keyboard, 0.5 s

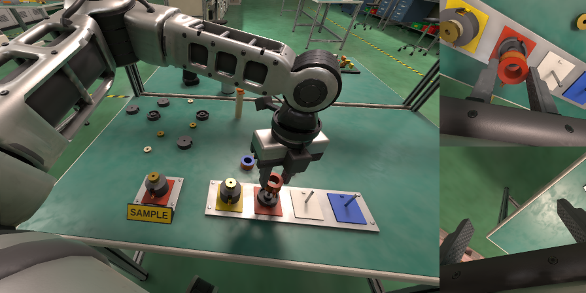R 469 120 -60, 0 100 0, -82 -1 58, 110. L 114 308 216, 0 100 0, 99 0 17, 38. Base. Head 24 45. Camera 401, 0 70 71, 100 0 0

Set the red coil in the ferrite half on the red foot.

L> f4 s1 x3
